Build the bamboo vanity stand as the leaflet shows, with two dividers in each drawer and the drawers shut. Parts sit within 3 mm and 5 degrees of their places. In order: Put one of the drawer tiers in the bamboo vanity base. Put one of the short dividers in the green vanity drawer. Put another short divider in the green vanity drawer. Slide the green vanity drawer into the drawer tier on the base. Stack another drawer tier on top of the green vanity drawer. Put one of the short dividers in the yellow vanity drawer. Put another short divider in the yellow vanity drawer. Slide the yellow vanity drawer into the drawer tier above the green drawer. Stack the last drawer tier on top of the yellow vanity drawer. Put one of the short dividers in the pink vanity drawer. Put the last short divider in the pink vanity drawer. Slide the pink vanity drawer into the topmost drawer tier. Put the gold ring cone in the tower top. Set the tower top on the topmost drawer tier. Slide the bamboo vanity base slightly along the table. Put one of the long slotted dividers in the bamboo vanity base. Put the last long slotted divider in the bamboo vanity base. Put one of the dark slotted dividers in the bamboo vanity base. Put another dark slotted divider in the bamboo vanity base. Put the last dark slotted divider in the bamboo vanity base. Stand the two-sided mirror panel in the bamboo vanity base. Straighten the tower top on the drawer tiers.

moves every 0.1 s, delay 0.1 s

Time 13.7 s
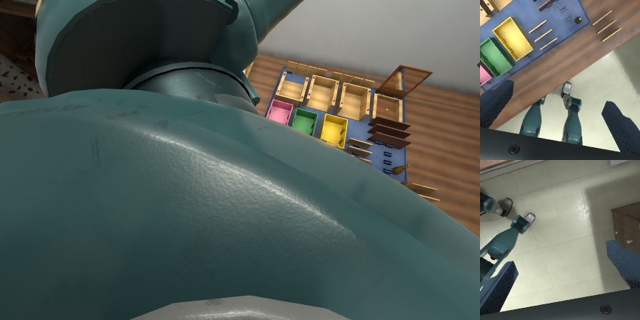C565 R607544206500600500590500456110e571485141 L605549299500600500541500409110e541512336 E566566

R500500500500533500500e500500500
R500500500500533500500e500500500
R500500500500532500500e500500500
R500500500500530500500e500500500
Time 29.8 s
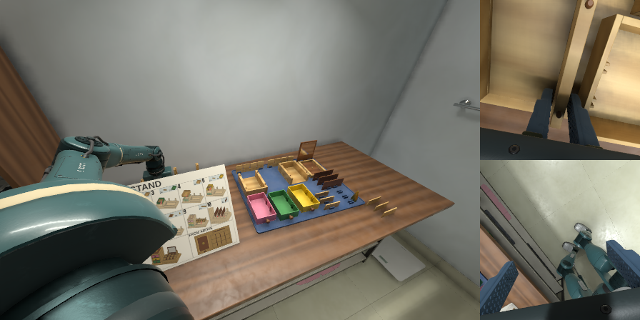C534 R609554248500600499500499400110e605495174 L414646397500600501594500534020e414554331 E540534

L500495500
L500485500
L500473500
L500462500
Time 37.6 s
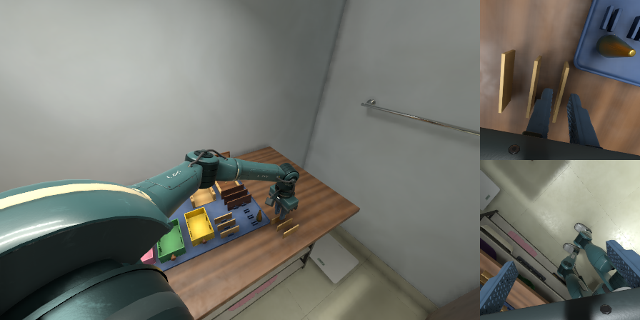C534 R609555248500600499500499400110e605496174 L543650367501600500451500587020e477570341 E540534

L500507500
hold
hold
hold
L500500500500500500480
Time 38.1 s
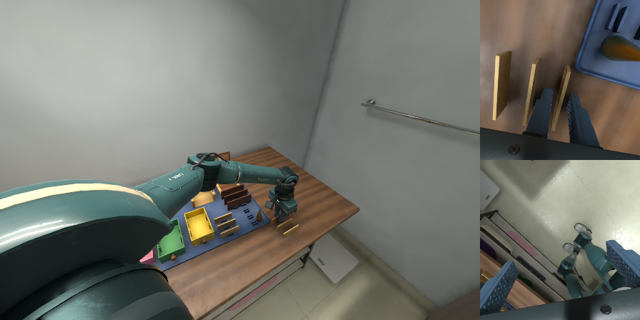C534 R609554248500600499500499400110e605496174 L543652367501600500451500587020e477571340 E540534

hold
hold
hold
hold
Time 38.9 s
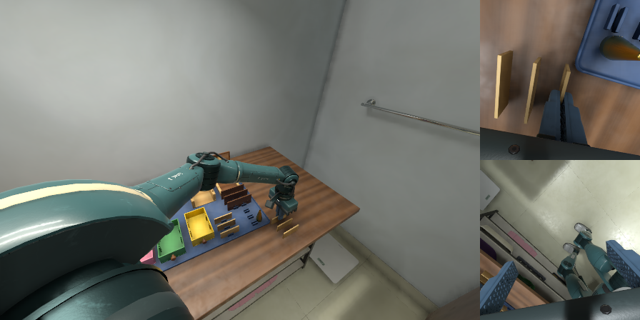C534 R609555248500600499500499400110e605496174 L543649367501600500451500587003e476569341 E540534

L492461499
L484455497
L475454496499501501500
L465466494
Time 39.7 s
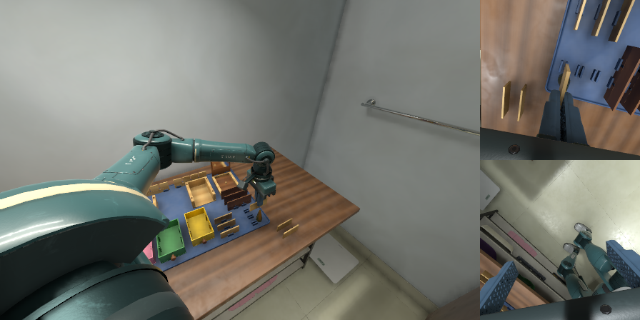C534 R609554248500600499500499400110e605496174 L514626362501600501452500588003e441556344 E540534

L444504489499501501500
L445504490
L445504490499501500500
L445504490500502500500
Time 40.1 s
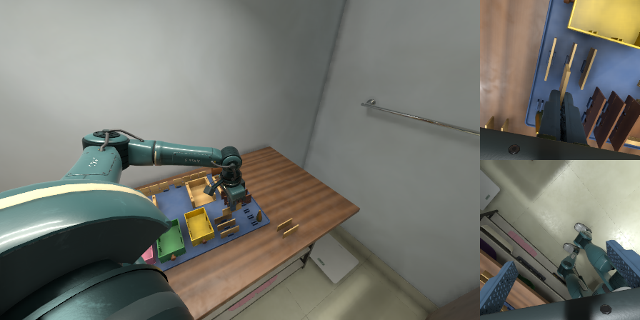C534 R609555248500600499500499400110e605496174 L489628358501600500454500589003e420552335 E540534

L445503490
L445503490
L446504490500501500500
L446504490
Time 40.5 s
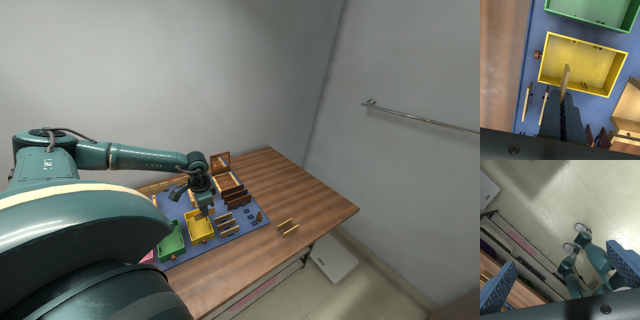C534 R609555248500600499500499400110e605496174 L464629354501600501455500589003e403544321 E540534

L445503490499501500500e472485464
L447503491e477485465
L453503492500501500500e484485471
L464508493e491489481
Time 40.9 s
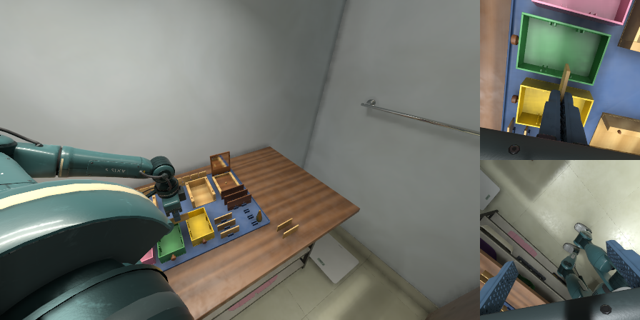C533 R609555248500600499500499400110e605496174 L441631350501600500457500590003e393537306 E540534

L478515496e497498493
L490517499
L498514501
L500509500
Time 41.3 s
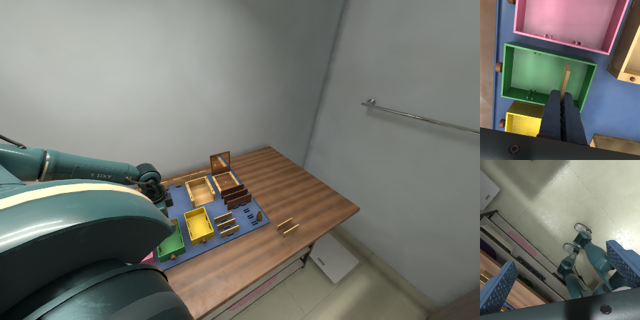C534 R609554248500600499500499400110e605495174 L435637349501600500457500590003e392536306 E540534

hold
hold
hold
L500501500
L500502501
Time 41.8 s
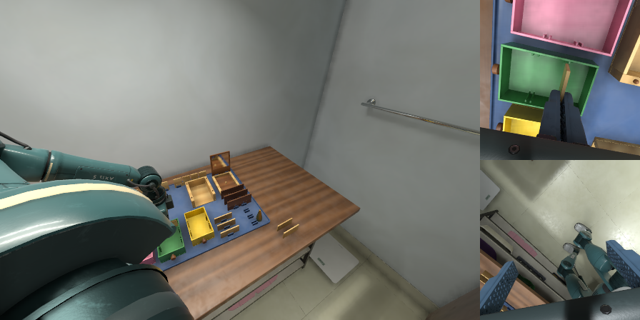C534 R609554248500600499500499400110e605495174 L435638349501600500457500590003e392537306 E540534

L500503501
L500503500
L500504500
L500505500
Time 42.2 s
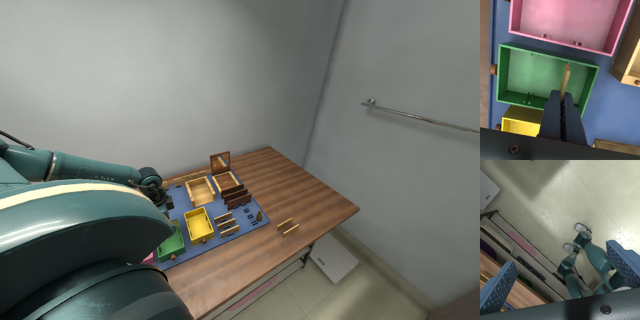C534 R609554248500600499500499400110e605495174 L435639349501600500457500590003e393537307 E540534

L500505500
L499505501
L500505501
L500505500
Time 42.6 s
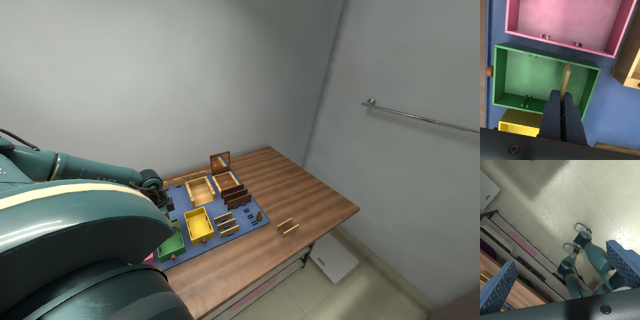C534 R609554248500600499500499400110e605495174 L435642349501600500457500590003e394538309 E540534

L500505500
L500505500
L500505500
L500505500
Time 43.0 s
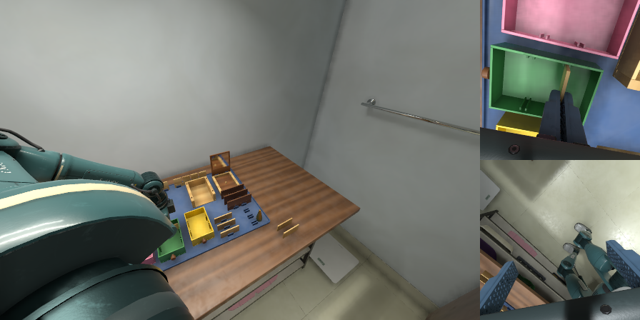C534 R609554248500600499500499400110e605495174 L435644349501600500457500590003e394538310 E540534

L500505500
L500506500
L500506500
L500505500
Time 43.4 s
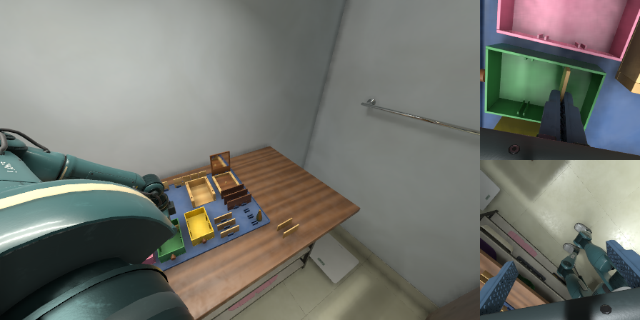C534 R609554248500600499500499400110e605495174 L435646349501600500457500590003e395539311 E540534

L500504500
L500505500
L500505500
L500505500
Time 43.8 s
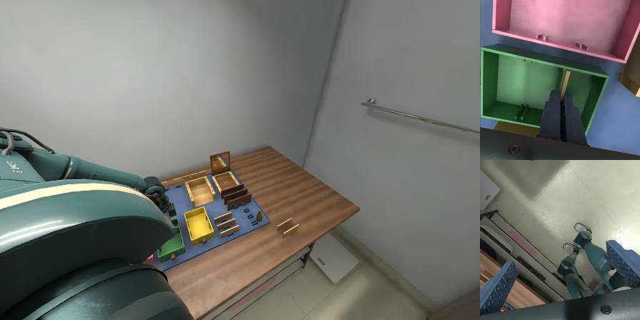C534 R609554248500600499500499400110e605495174 L435648349501600500457500590003e396540312 E540534

L500504500
hold
L500500500
hold
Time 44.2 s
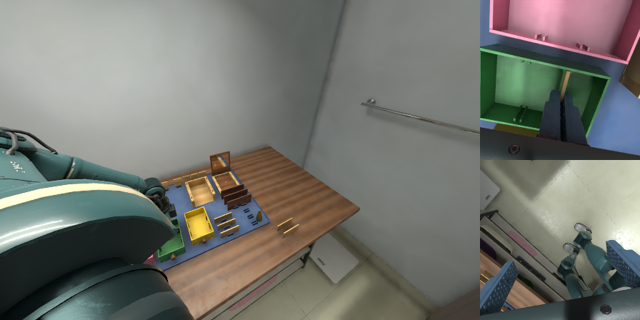C533 R609554248500600499500499400110e605495174 L435649349501600500457500590003e396540313 E540534

hold
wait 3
L500500499500500500517
hold
hold
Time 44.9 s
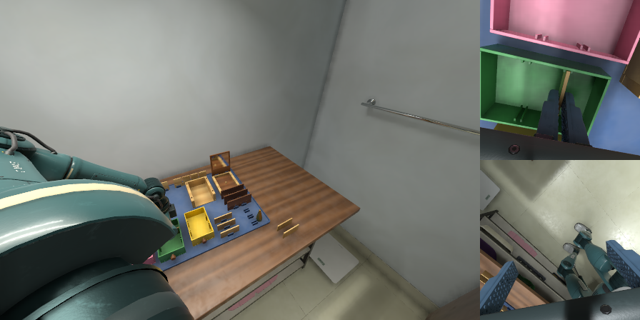C534 R609554248500600499500499400110e605495174 L435649349501600500457500590015e396540313 E540534

hold
L499496500
L500486500
L505478502
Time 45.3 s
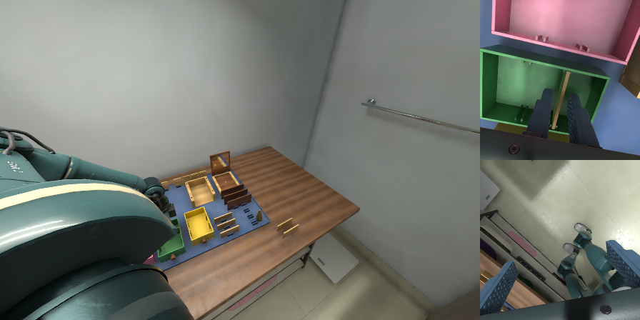C534 R609554248500600499500499400110e605495174 L435646349500600500457500590020e395539311 E540534

L515473506
L528477510
L540488515
L549497519
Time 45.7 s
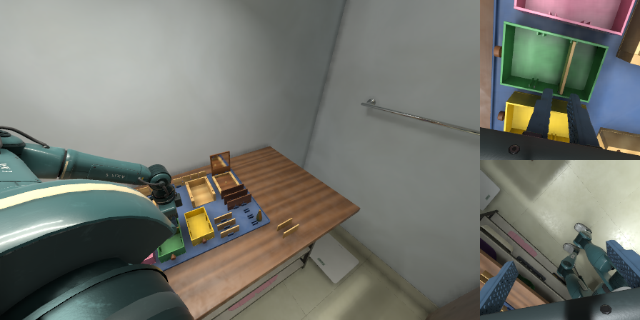C533 R609554248500600499500499400110e605495174 L447637353501600500457500590020e397540314 E540534

L551500520
L551500519
L550500518
L548501518
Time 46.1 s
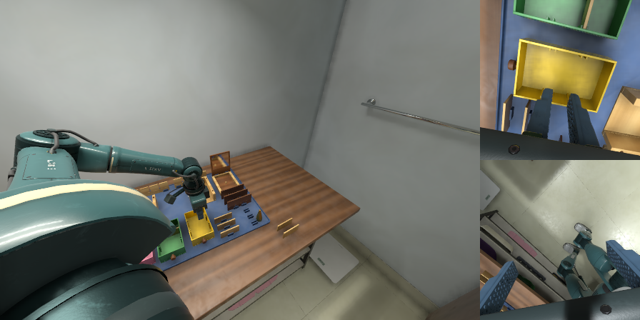C534 R609554248500600499500499400110e605495174 L469637361501600500457500590020e410549328 E540534

L544501517
L534504513501499500500e529508519
L519513507e520505512
L508517503e512507506
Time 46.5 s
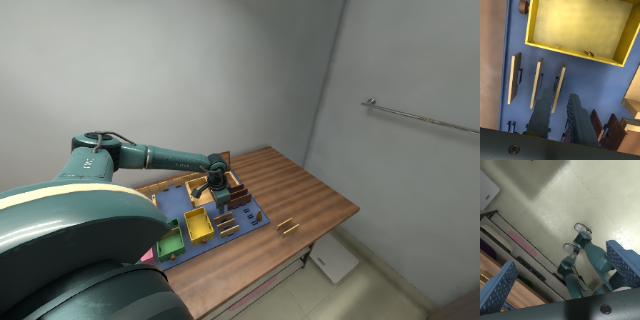C534 R609554248500600499500499400110e604495174 L484640367500600501456500590020e422554336 E540534

L502515500
L501509500
hold
hold
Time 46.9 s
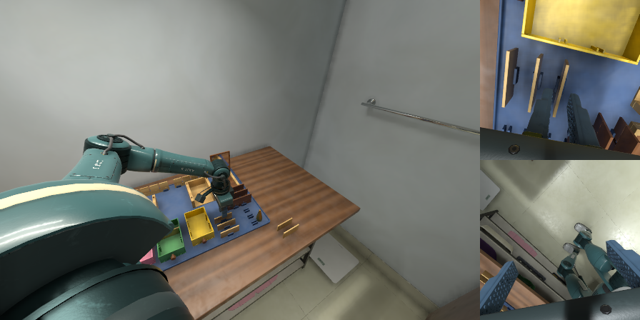C534 R609554248500600499500499400110e605495174 L485644367500600501456500590020e424556337 E540534

hold
L499507500500501500500
L499514500
L500515500
L500512500
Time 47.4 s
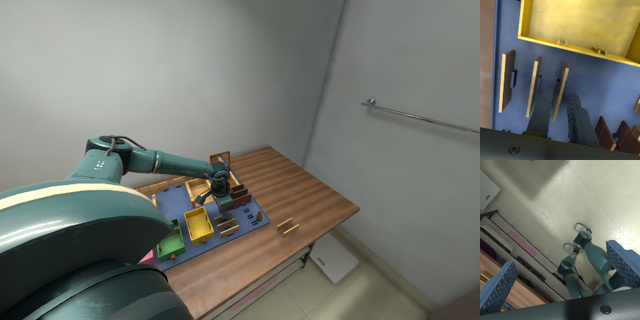C534 R609554248500600499500499400110e605495174 L485648367500600501457500590020e425557337 E540534

L500507500
L500502500
hold
hold
L500500500500500500480
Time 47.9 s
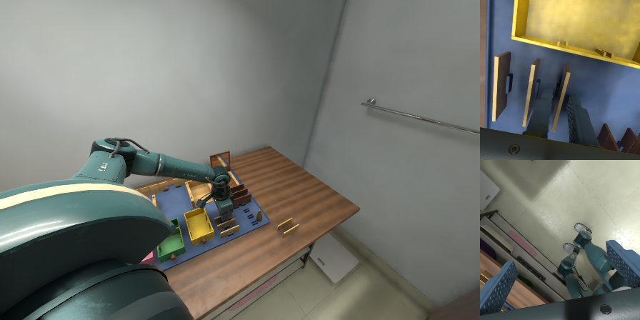C534 R609554248500600499500499400110e605495174 L485651367500600501457500590020e426558337 E540534

hold
hold
hold
L500498500
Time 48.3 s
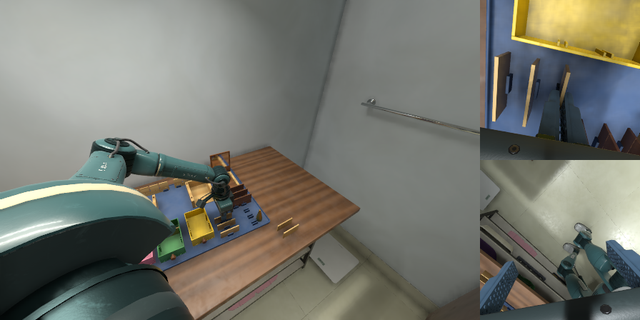C534 R609554248500600499500499400110e605495174 L485651367500600501457500590003e426558337 E540534

L500489500
L500478500
L497465498
L491458494
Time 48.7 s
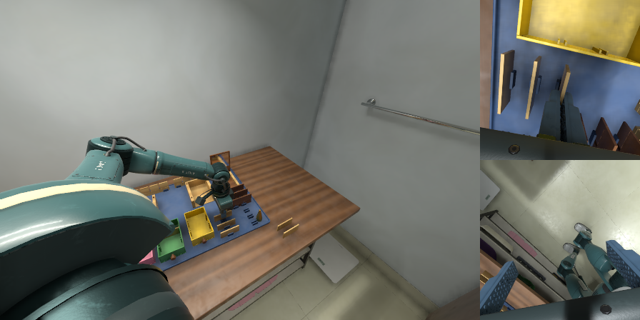C534 R609554248500600499500499400110e605495174 L484641366501600501457499590003e422555336 E540534

L475468484
L460483475
L452494470
L451498468
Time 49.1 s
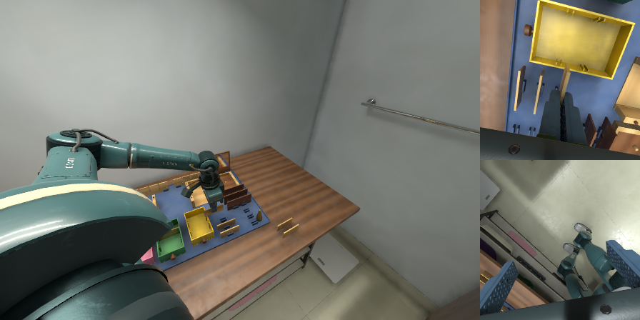C534 R609554248500600499500499400110e605495174 L472632359501600501457499590003e407547325 E540534

L452499469
L453499470
L455499471e475480460
L460500474e481484463
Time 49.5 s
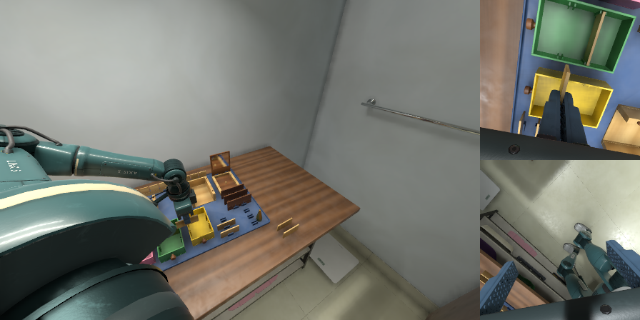C534 R609554248500600499500499400110e605495174 L448632344500600501457499590003e393538308 E540534

L473508483
L486516491
L494516497
L498512500
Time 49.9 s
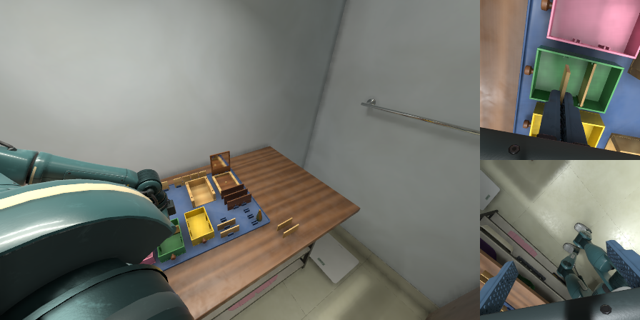C534 R609554248500600499500499400110e605495174 L440636339500600501457500590003e391535303 E540534

L500506500
hold
hold
hold
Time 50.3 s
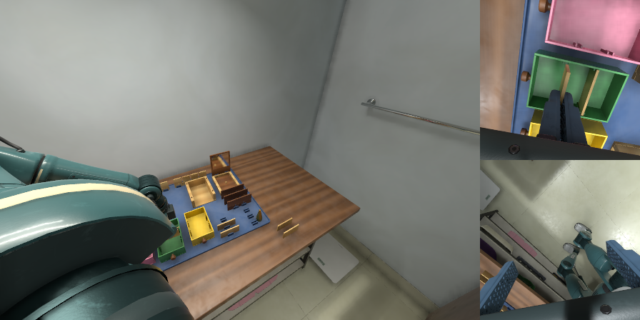C534 R609554248500600499500499400110e605495174 L439638339500600501457499590003e392535304 E540534

hold
L500502501
L500503501
L500504501
L500504500
L500504500
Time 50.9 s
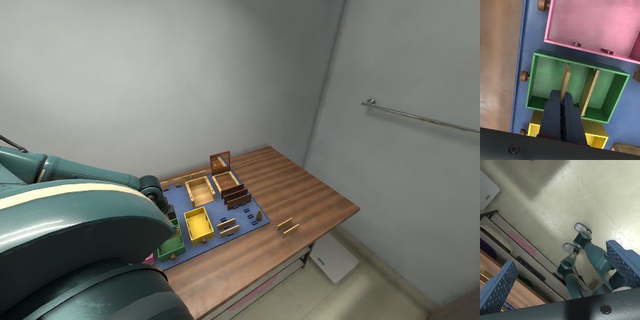C534 R609554248500600499500499400110e605495174 L440639339500600501457499590003e392536305 E540534

L500505500
L500506500
L500505500
L500505500
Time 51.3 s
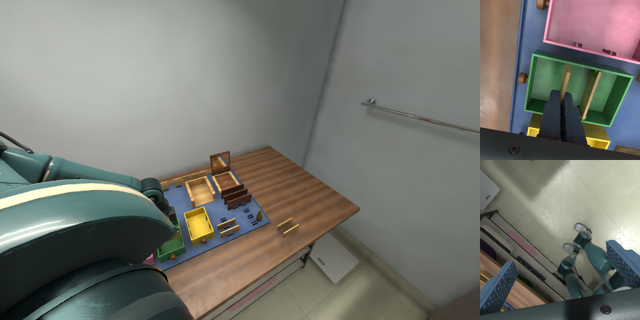C534 R609554248500600499500499400110e605495174 L440642339500600501457499590003e393537307 E540534

L500505500
L500505500
L500505500
L500505500
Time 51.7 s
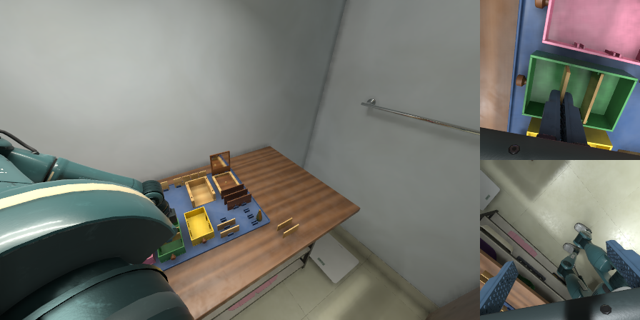C534 R609554248500600499500499400110e605495174 L440644339500600501457499590003e394537308 E540534

L500505500
L500505500
L500505500
L500505500
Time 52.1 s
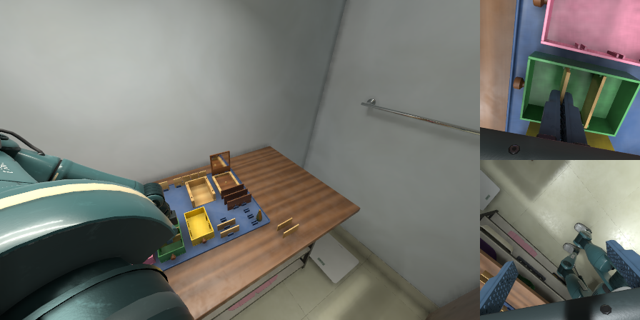C534 R609554248500600499500499400110e605495174 L440646339500600501457499590003e394538310 E540534

L500505500
L500506500
L500506500
L500505500
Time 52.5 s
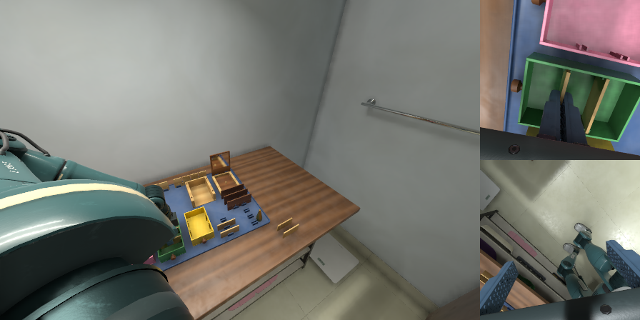C534 R609554248500600499500499400110e605495174 L440649339500600501457499590003e395539311 E540534

L500503500
hold
hold
L500500500500500500517
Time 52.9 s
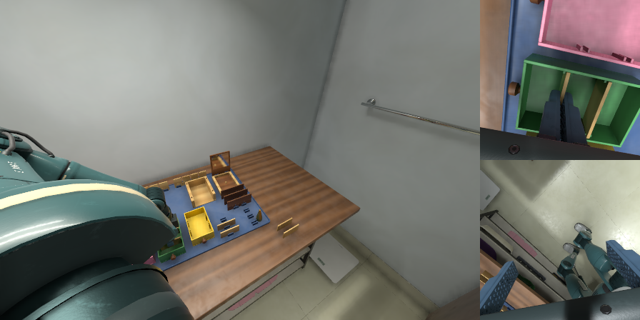C534 R609554248500600499500499400110e605495174 L440650339500600501457499590003e396539312 E540534

hold
hold
hold
L500499500
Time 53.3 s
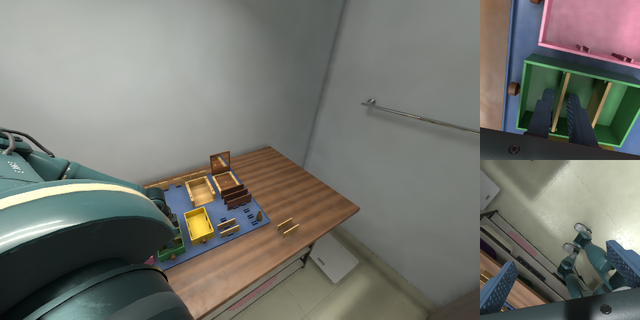C534 R609554248500600499500499400110e605495174 L440650339500600501457499590020e396539312 E540534

L500490500
L502479499
L512476492
L522480485
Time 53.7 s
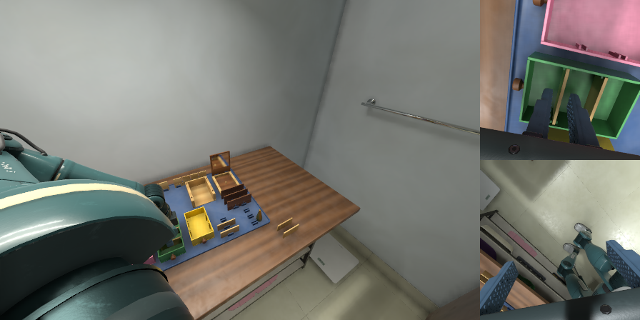C534 R609554248500600499500499400110e605495174 L441644339500600501457499590020e394537308 E540534

L523491484
L518501487
L510507493499500500500
L503509498
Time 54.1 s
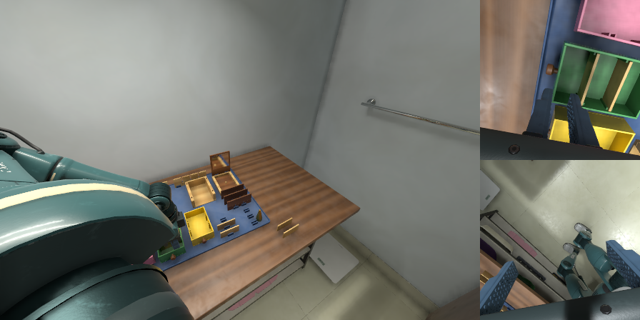C534 R609554248500600499500499400110e605495174 L449641332500600501457499590020e395538311 E540534

L500506499
hold
hold
hold
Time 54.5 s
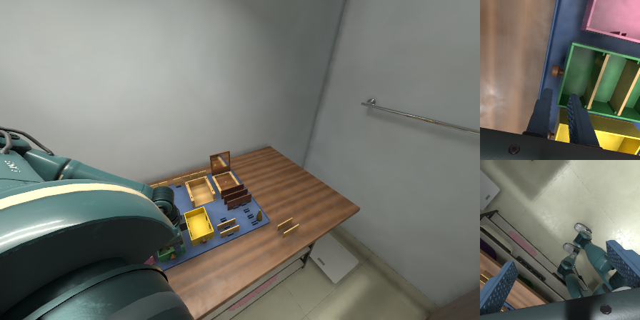C534 R609554248500600499500499400110e605495174 L450643332500600500457500590020e396539312 E540534

L500506501
L500512501
L500514500
L500514500
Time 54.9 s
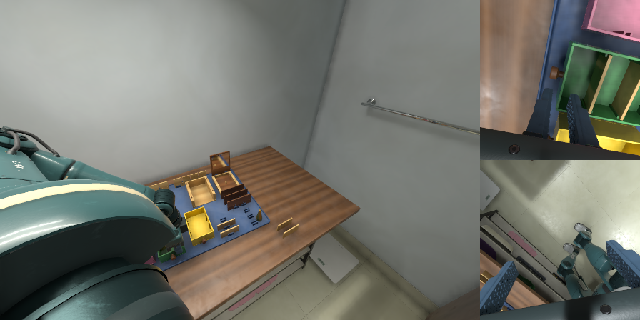C534 R609554248500600499500499400110e605495174 L450647332500600500457500590020e397541314 E540534

L500513500
L500510500
L500505500
hold
